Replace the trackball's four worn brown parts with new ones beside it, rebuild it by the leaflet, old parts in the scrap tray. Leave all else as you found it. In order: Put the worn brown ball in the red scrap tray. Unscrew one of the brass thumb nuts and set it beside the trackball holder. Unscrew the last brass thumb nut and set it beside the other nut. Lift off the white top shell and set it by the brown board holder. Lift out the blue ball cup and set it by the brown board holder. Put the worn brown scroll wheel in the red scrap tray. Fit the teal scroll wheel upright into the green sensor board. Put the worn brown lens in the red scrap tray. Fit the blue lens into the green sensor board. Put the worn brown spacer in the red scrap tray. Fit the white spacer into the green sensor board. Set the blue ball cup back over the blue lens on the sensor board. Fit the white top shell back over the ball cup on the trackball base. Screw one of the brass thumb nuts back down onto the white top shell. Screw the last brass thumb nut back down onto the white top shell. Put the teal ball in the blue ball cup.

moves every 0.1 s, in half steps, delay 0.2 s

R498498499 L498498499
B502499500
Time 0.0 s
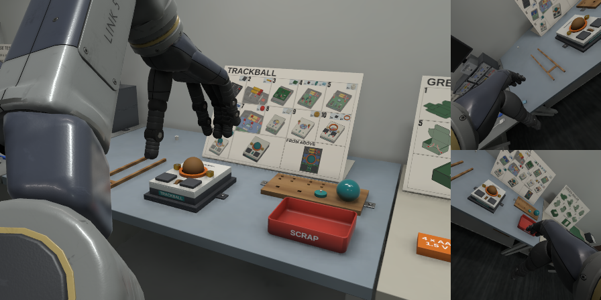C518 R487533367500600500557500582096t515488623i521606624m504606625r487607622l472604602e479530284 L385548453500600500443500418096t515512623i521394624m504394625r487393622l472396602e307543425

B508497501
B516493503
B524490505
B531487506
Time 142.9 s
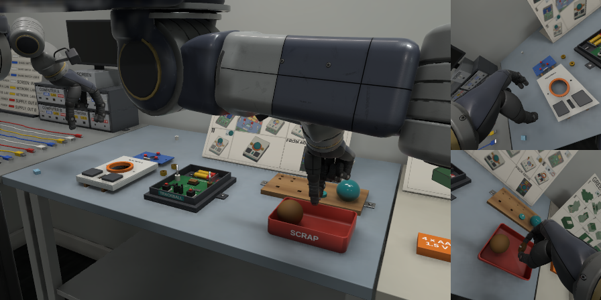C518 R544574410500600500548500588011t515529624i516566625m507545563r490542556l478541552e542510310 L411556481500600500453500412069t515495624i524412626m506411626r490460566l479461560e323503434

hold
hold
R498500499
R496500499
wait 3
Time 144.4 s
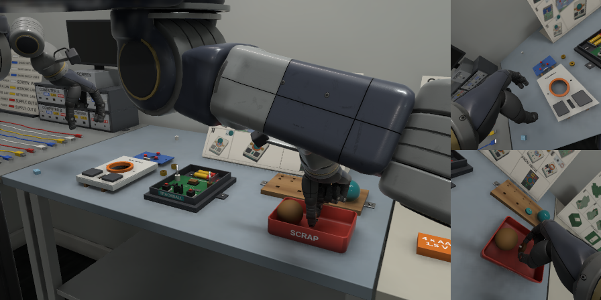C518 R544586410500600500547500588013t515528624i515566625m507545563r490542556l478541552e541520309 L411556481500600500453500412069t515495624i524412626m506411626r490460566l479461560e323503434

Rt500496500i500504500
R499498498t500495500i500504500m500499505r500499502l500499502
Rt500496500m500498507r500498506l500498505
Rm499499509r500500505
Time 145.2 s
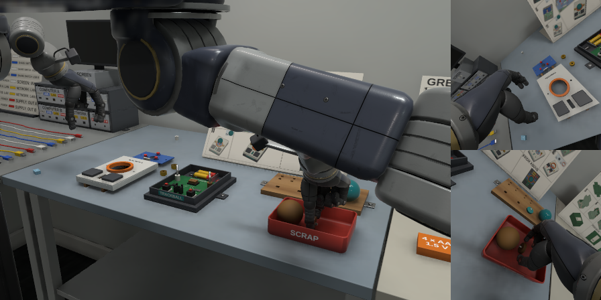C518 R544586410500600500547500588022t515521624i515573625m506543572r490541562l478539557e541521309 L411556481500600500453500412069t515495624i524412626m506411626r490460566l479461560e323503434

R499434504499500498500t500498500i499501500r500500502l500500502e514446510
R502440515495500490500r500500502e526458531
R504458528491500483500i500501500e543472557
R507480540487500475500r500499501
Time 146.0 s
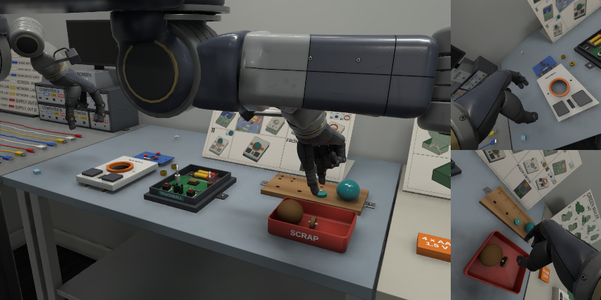C518 R547571421524596488548499588024t515520624i515574625m506543574r490540566l478539559e556509334 L411556481500600500453500412069t515495624i524412626m506411626r490460566l479461560e323503434

R510502551485500466500e517490624
R510502551485500466500e505492621
R510502551485502466500e496496616
R508502548485502466500e488498609
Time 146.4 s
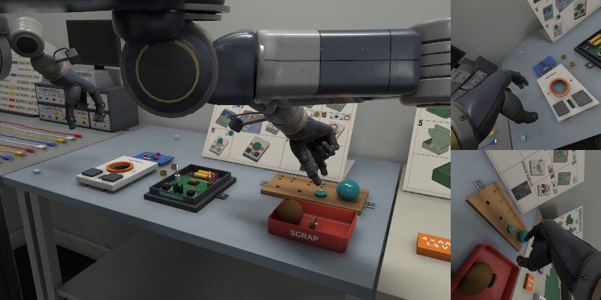C518 R551571433547585477547498588024t515519624i515574625m506543574r490540566l478539559e561508360 L411556481500600500453500412069t515495624i524412626m506411626r490460566l479461560e322503433

R508504548485500468500e480500601
R507516540487500473500e480510582
R506528529492500479500e481516563
R504530516495500488500e487518536
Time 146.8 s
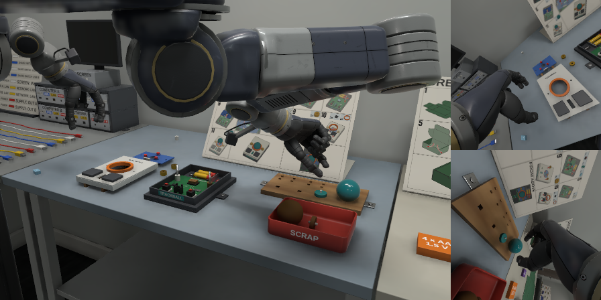C518 R553572442563571468548497588024t515519624i515574625m506543574r490540566l478539559e558507377 L411556481500600500453500412069t515495624i524412626m506411626r490460566l479461560e322503433

R501526504497500495500
R501516498
hold
hold
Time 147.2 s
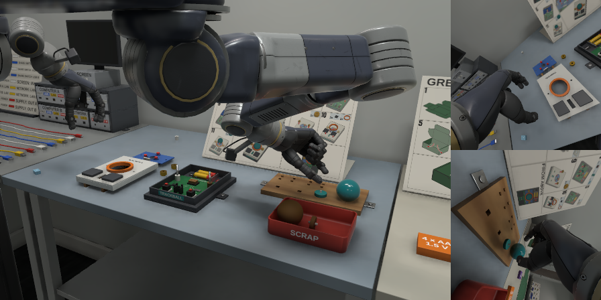C518 R554578445568564466548496588024t515519624i515574625m506543574r490540566l478539559e555512387 L411556481500600500453500412069t515495624i524412626m506411626r490460566l479461560e322503433

hold
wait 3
R500510500
R500522500
R500536500
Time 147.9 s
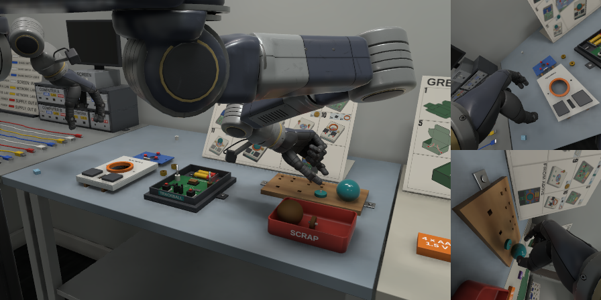C518 R554579445568564466547496588024t515519624i515574625m506543574r490540566l478539559e555512387 L411556481500600500453500412069t515495624i524412626m506411626r490460566l479461560e322503433

R502542501t500504500i499497500
R501536498t500511500i500489500
R501524498t500511500i500489500e496510507
R499512498t500503500i500496500
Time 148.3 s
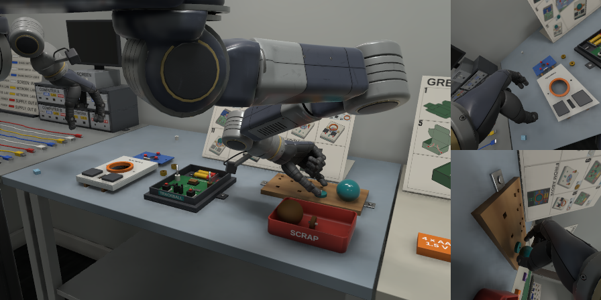C518 R555586446568564466547496588022t515521624i515573625m506543574r490540566l478539559e554516388 L411556481500600500453500412069t515495624i524412626m506411626r490460566l479461560e322503433

Rt503507498i501494498m500500497r500501498l501500498
Rt504509498i502491497r500500497
R501502498m500500497l501500497
Rt503509498m500500497r500500497
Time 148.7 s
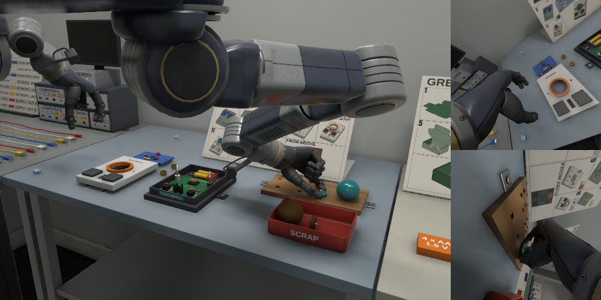C518 R555588445569564466547496588012t513528624i515566625m506543572r490540564l479539558e554518389 L411556481500600500453500412069t515495624i524412626m506411626r490460566l479461560e322503433

Rm500500497r500500497l501500498
Ri501492498m500500497l501500498
R501492498m500500497r500500497l500500498
R499478498
R499458498t502507499i500493499m500500497r500501497l500500498
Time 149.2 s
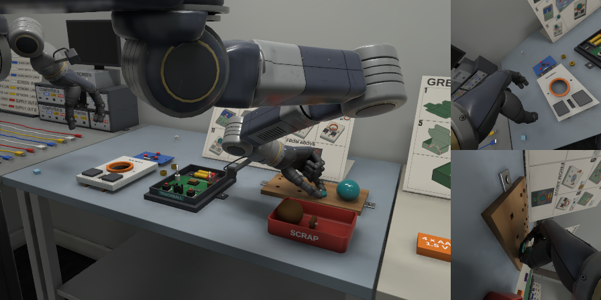C518 R555588445569564466547496588012t513528624i515565625m506543568r490540561l479539555e554518389 L411556481500600500453500412069t515495624i524412626m506411626r490460566l479461560e322503433

R494440498501500502500t501504499i500496499l500501498
R482422497505500510500t501503500i500497500m500501499r500502499l500501499e510456482
R468416495509500517500m500501501r499501501e511454476 Le501496502
R454438494513500525500l500500501e507476477
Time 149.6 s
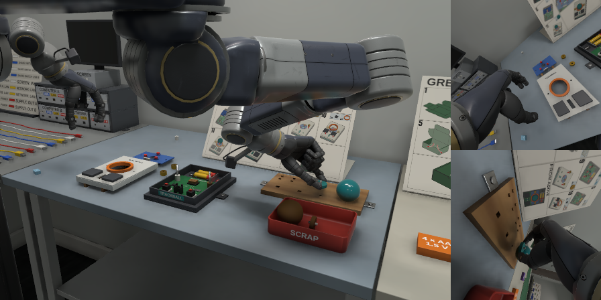C518 R553578446567566466547496588012t515527624i515566625m506543565r490541558l479540553e556511386 L411556481500600500453500412069t515495624i524412626m506411626r490460566l479461560e322503433

R441466495515500532500t500505499i501495499
R439484494517500534500t500506498i501494498
R437494494517500534500t500505499
R437496494517502532500t500504499i501496499
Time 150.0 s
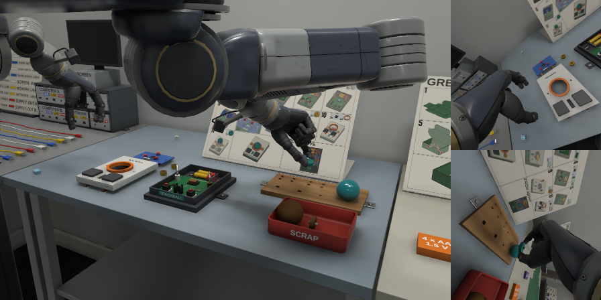C518 R544567445555579473548496588013t515527624i515566626m506544566r490541559l478540553e557508382 L411556481500600500453500412069t515495624i524412626m506411626r490460566l479461560e322502433

R437496494517502532500i500497499e502526486
R439498494517500534500m500500501l501500501
R439498494517500534500r500500501
R439498494517500534500
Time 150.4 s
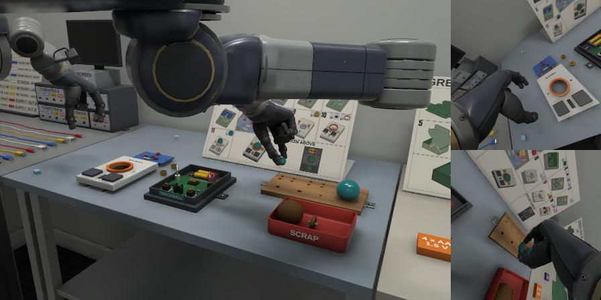C518 R529567445533593485549497587013t515527624i515566625m506544566r490541559l478540553e558514377 L411556481500600500453500412069t515495624i524412626m506411626r490460566l479461560e322502433

R437498494517500534500
R439498494519500535500e494540477
R439500494519500533500e495540475
R439500494517500532500t499504499m500500501e492546477
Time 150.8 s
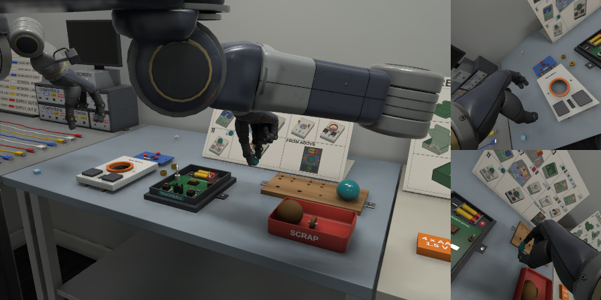C518 R515567445508600497550498587013t515527624i515566625m506544567r490541560l479540554e558523373 L411556481500600500453500412069t515495624i524412626m506411626r490460566l479461560e322502433

R437500494517500534500e489552476
R439500494517500534500e485554473
R439502494517500534500e482556470
R437502494519500533500e477558466
